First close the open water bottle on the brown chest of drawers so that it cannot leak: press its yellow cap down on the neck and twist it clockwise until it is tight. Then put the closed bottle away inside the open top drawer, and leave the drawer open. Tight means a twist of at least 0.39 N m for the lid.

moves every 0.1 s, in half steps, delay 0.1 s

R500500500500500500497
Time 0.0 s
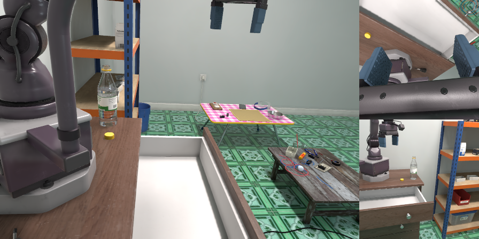C522 R532503402500600500578500438094e460448378

R487508504500492500500
R469524507500482500495
R445542514500466500500
R422556521500454500494
R407566524500446500500
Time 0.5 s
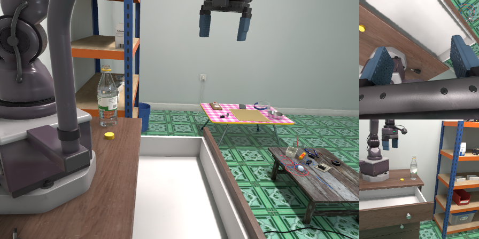C522 R523510404500600500589500453080e456446377

R403572526500442500494
R401574526500440500500
R399574525500440502494
R397572525500440502500
R399572527500440500494
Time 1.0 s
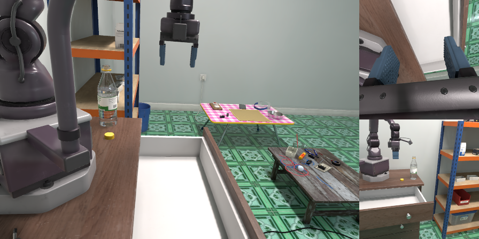C522 R496530411500600500600500507068e444441375

R399574525500440500500
R401576526500440502496
R403578526500440502500
R405580524500440500500
R410586523500440500500
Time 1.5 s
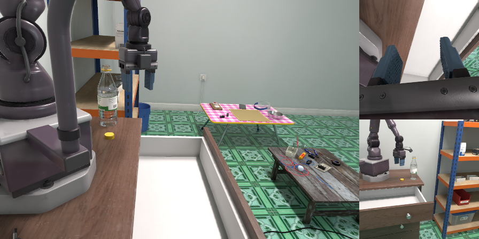C522 R469550419500600500580500560058e443442380

R416592522500440500500
R429596518500442502500
R445596514500446502500
R464584509500456500500
R481564505502468500500
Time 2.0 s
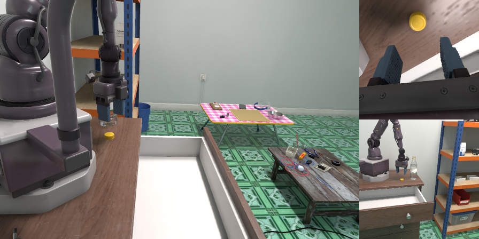C522 R450576423500600499537501593058e449453403

R493538503502480500500
R500514500
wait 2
R500500500
hold
R500508500
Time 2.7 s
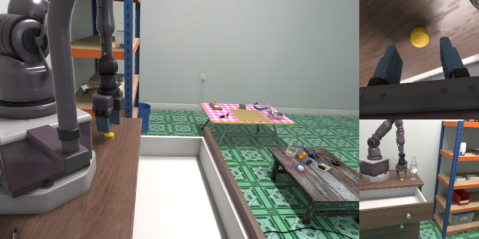C522 R448583424500600500526500597058e447460414

R500520502500500500491
R498530502
R498534502
R500530500
R500522500
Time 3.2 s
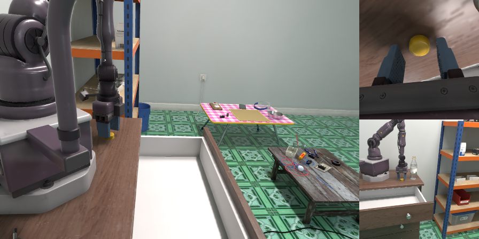C522 R448589424500600500526500597049e445465420

R500512500
R500504500500500500497
R500502500500500500497
R500500500500500500460
R500500500500500500460
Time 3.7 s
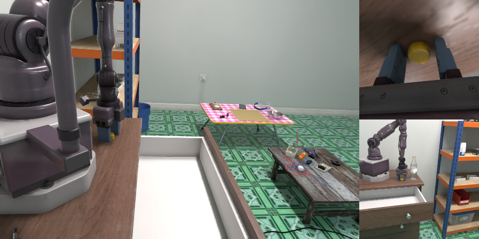C522 R448592424500600500526500597046e444468423

R500500500500500500469
hold
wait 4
R500478500500498500500
R498452500500492500500
R498424502500476500500
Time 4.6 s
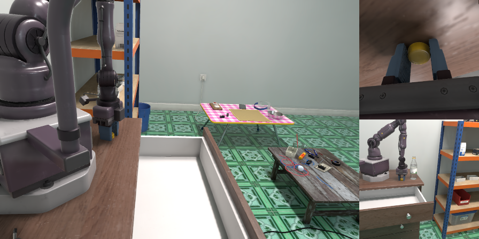C522 R448590424500600500525500597031e445467421

R498406502500462500500
R502392500500454500500
R502388500500450500500
R502386500500448500500
R502386502498448500500
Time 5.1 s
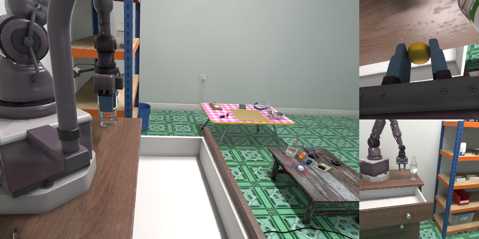C522 R448564424500600501491499600031e450448392

R498386512498448502500
R490394527500448502500
R482414554500448502500
R474440579500448502500e518504517
R472472593500452502500
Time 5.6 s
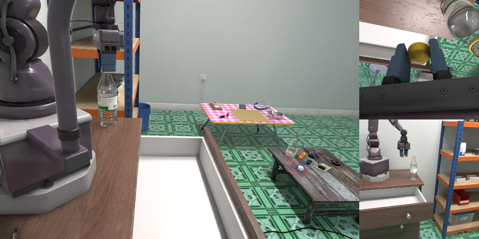C522 R447536430501600500446501584031e434439374

R472500593500456502500
R479518570502466500500
R488522543502478500500
R495514519502488500500
hold
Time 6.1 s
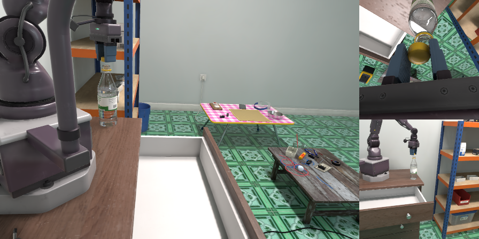C522 R441535450500600500420501560031e449446388

hold
R500500500
R500502502
R498506502
R497512504
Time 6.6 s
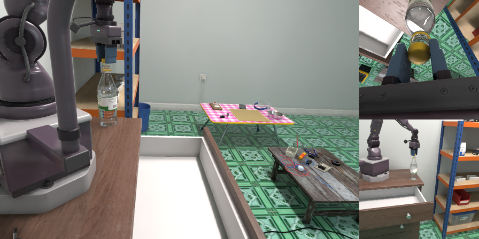C522 R440536451500600500419500558031e450446388

R498512502
R500510502
R500510500
R500510500
R500508500
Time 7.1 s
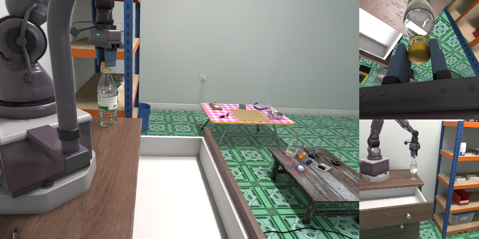C522 R440539451500600500419500558031e451447390

hold
hold
hold
R500502500500510500500
R500508500500526500500
R500512500500548500500
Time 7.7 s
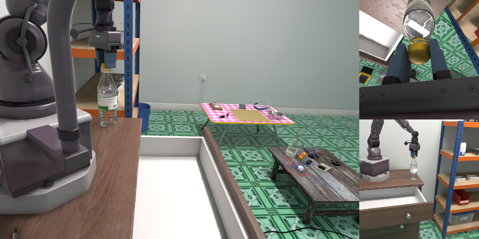C522 R440540451500600500422500563031e451448391

R500516500500574500500
R500520498500590500500
R500520498500594500500
R498520498500596500500
R498522498500596500500
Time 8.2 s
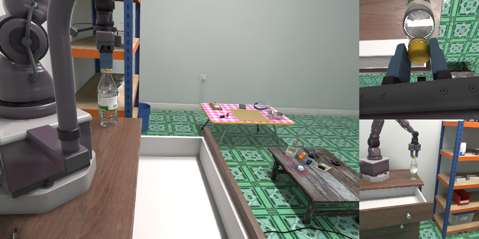C522 R440541451500600500484500599031e447446392

R500522498502596500500
R500522498502596500500
R498522498500596500500
R498522498500596500500
R500522498500596500500
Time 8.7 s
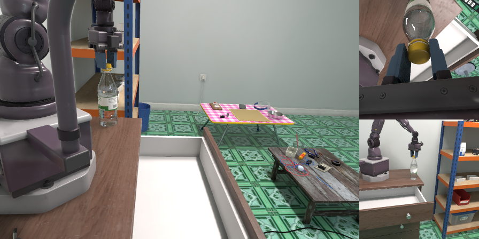C522 R440541451500600500567500575031e441445393

R500522498502596500500
R500522500502596500500
R498524500500596500500
R498524498500596500500
R501524496500594500500
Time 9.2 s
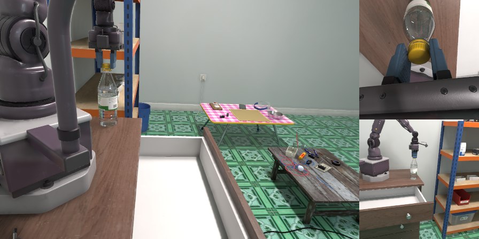C522 R440541452501600500600499495031e437444393

R500524498500596502500
R500524498500596502500
R498524498500596500500
R498522498500596500500
R498522498500596502500
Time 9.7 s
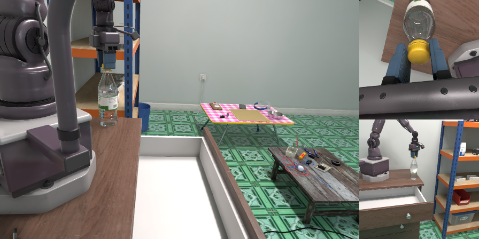C522 R440541451501600500560500420031e433444394

R500524498500596502500
R500524498500586502500
R498522498502570500500
R498524498502560500500
R498524498502554502500
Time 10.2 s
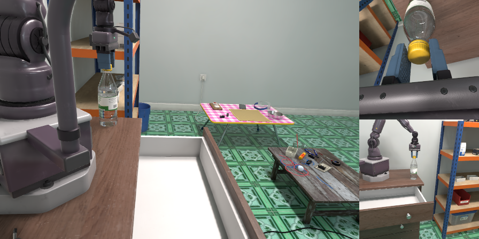C522 R440541451501600500488500401031e430444395

R500522498500554502500
R500524498500554500500
R501524496500554500500
R501524492498556502500
R499524492498544502500
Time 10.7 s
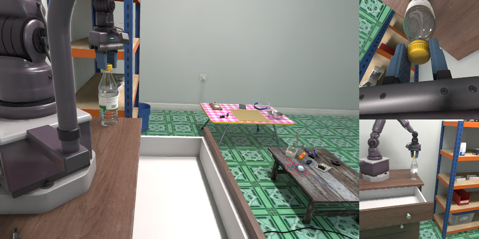C522 R440541452501600501442501418031e428444395

R497524493498522502500
hold
hold
hold
R501492496498496502500
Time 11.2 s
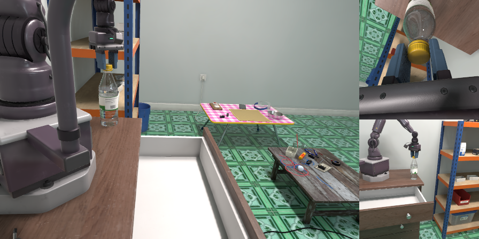C522 R441541452501600501431501428031e428444395

R510464498498486502500
R536450499500468500500
R562458491500450500500
R581474484500440498500
R590488479502434498500
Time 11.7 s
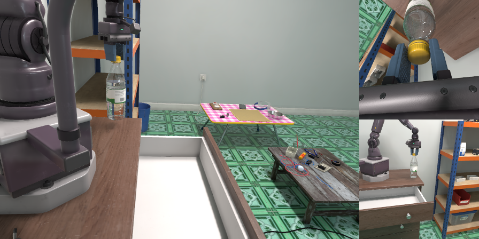C522 R450533450500600500454500411031e430443391

R591496471507432495500
R586500466509434493500
R583506462512434490500
R579514459514434486500
R575524459517436482500
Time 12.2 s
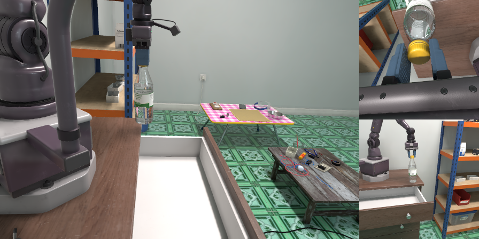C522 R474534441504600509515509401031e436442387

R570532462517438480500
R566544465515438478500
R562552467514438476500
R555560472514440474500
R552564479512442472500
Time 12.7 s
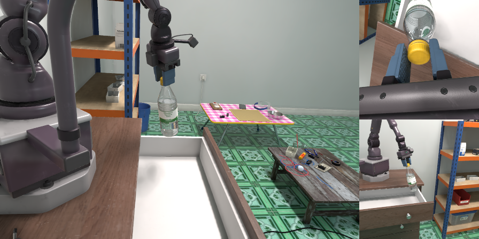C522 R492546432512595529568513428031e446444384

R551568483509444469500
R552570488507442469500
R551572498505442468500
R545574507503444468500
R534568515502460476500
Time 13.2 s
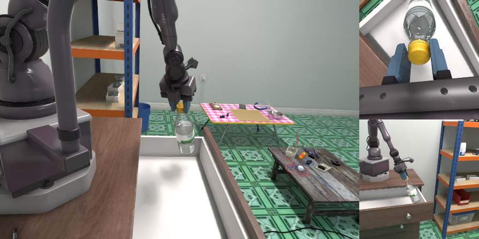C522 R506566429519589542596493473031e474457375

R525560522502480488500
R515544520
R506528515
R504516511
R503512509
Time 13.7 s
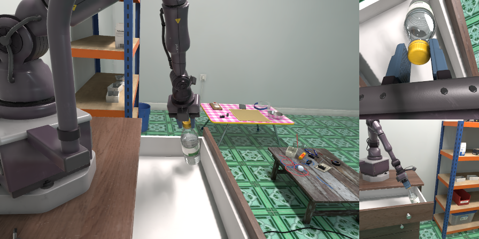C522 R511579433519587545598486486031e486472376

R501506504502500498500
R500506502
hold
hold
hold
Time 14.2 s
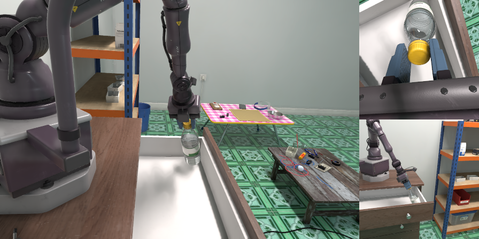C522 R511580434520587546598485486031e487473376

R500508502
R501512504
R501514506
R501516506
R499518504501508504500
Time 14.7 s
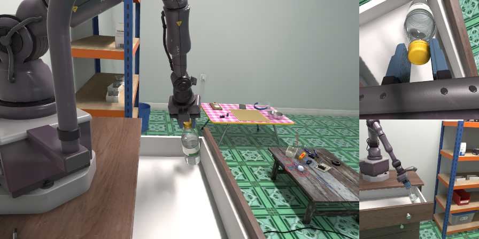C522 R511580434520587546598485486031e487473376

R500518502503516509500
R498520502504520511500
R495520503504522513500
R495520503504522515500
R495520503504522515500
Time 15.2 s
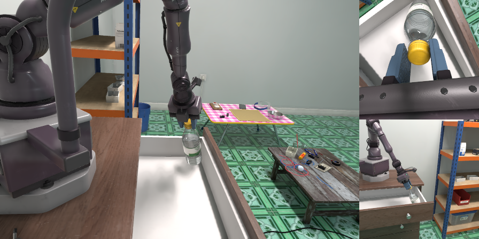C522 R512580435521586546595492471031e487473376

R495520503504518513500
R495520503502512510500
R495520503501508508500
R496520501501508508500
R496520501500508510500
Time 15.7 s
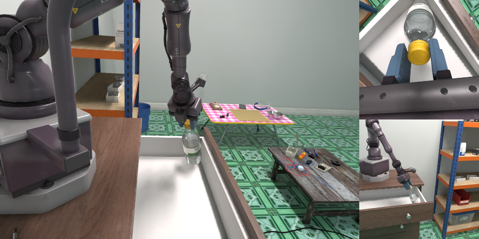C522 R512580435522586547592499460031e488474375

R496520501500508510500
R495520503499508508500
R495522503499508508500
R496522501499510508500
R496520501500510510500
